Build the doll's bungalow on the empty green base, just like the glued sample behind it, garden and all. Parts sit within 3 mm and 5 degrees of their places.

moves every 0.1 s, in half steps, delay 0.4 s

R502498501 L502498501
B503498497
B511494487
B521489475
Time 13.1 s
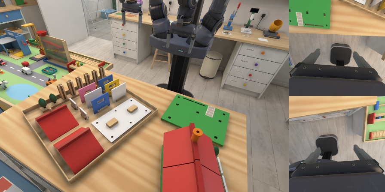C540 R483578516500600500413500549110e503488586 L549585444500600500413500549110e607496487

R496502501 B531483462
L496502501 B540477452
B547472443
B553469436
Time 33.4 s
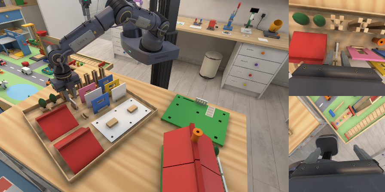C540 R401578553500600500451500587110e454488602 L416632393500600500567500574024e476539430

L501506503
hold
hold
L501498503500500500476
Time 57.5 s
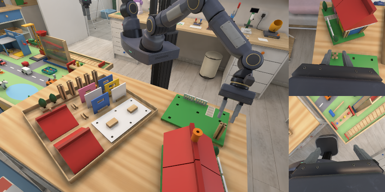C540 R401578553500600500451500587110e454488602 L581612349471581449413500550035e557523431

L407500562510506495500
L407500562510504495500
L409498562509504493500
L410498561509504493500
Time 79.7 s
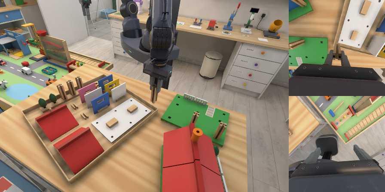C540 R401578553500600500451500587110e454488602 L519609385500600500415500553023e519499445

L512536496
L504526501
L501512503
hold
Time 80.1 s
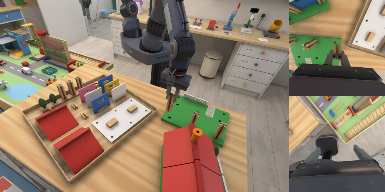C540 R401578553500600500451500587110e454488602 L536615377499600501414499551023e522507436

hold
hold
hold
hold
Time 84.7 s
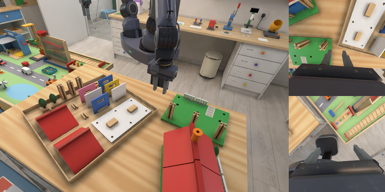C540 R401578553500600500451500587110e454488602 L518607384501600500415501553035e519500444

L394500544501506503500
L397500543502506501500
L399500542500506500500
L397498543499506502500
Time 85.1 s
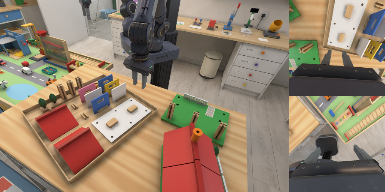C540 R401578553500600500451500587110e454488602 L496607393501600500417501556035e513497449

L397498543499506502500e447508517
L396500545500506500500
L396500545500506500500
L399498544
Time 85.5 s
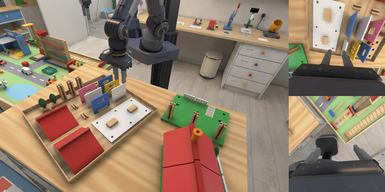C540 R401578553500600500451500587110e454488602 L474607402501600500420501560035e505497452

L399498542501504503500
L399500542499506502500
L397500543500506500500
L404500541500506500500
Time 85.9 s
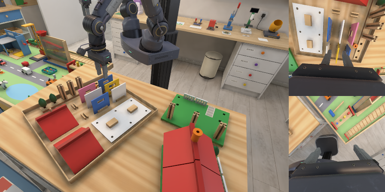C540 R401578553500600500451500587110e454489602 L451607411501600500422501563035e494499455

L412504538
L437518526499504502500
L462534518
L482536508
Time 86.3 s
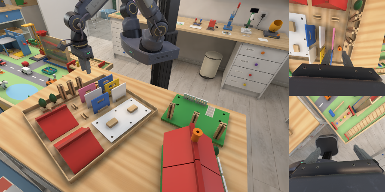C540 R401578553500600500451500587110e454489602 L429607420501600500425501566035e482504459

L495528502
L503514499
hold
hold
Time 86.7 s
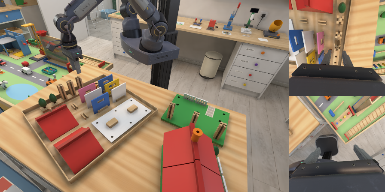C540 R401578553500600500451500587110e454489602 L416612425500600500426501568035e472510461

L502498501
hold
hold
hold
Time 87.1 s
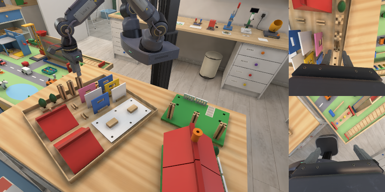C540 R401578553500600500451500587110e454489602 L416615425500600500426500568035e470512460

L503500499
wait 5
L502498501
hold
hold
L502514501
L502532501
L502544501
L502544501
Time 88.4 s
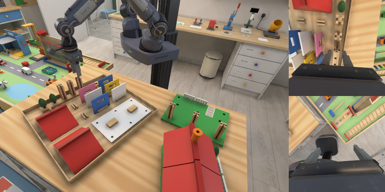C540 R401578553500600500451500587110e454489602 L416615425500600500426500568035e470512460

L502534501
L502524501
L502510501
L502502501
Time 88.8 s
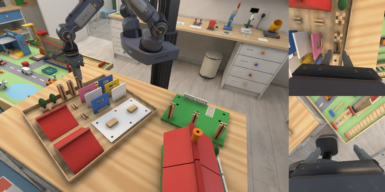C540 R401578553500600500451500587110e454489602 L416622425500600500426500568035e468515459

hold
hold
L502498501502500501465
hold
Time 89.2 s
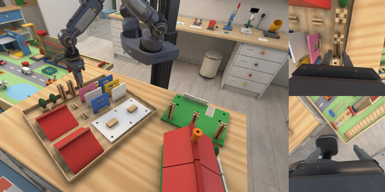C540 R401578553500600500451500587110e454489602 L416627425500600500426500568035e466517458

L503498499500500500500
hold
hold
hold
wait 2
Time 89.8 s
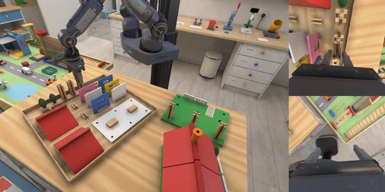C540 R401578553500600500451500587110e454489602 L416627425500600500426500568035e466517458

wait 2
L502480501
L504458499
L516436497
L532424493
L554418486500498500500
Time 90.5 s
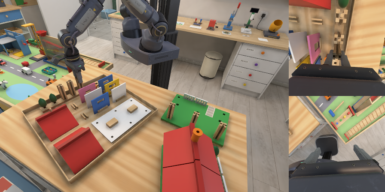C540 R401578553500600500451500587110e454489602 L416627425500600500426500568023e466517458

L573424480
L585436476501496498500
L593450474
L600470473500496500500
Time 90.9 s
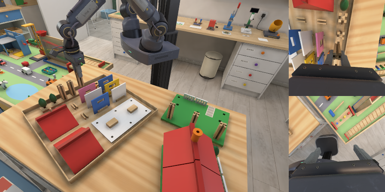C540 R401578553500600500451500587110e454489602 L419615424500600500426500568023e473510459

L607484471500496500500
L607494469
L607498469501496498500
L607500471
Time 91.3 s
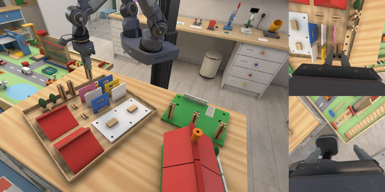C540 R401578553500600500451500587110e454489602 L436601419500600500425500566023e488500460

L608500472500496500500
L607502471500496500500
L609504470498496499500
L609508470498496499500
